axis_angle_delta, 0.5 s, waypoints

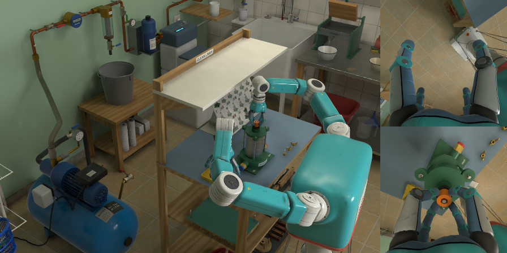R 460 -332 248, 1 1 -100, -92 38 -1, 29, tips 0 -20 123, 21 0 123, 0 23 123, -20 0 124. L 417 179 312, 0 0 -100, 0 -100 0, 126, tips 0 73 123, 73 0 123, 0 -73 123, -73 0 123. Base. Camera -156 1532 1486, 39 -74 -55, -88 -47 0

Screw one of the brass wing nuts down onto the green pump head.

right position: -4.7 -4.3 3.8; rotation: -0.01 0.00 1.00 15.7; gripper: 4.2; thumb: 0.0 -0.7 0.0; index: 0.7 0.0 0.0; middle: 0.0 0.6 0.0; ring: -0.7 0.0 -0.1
left position: 0.0 0.0 0.0; rotation: -0.22 -0.97 0.06 0.1
base: 0.0 0.0 0.0
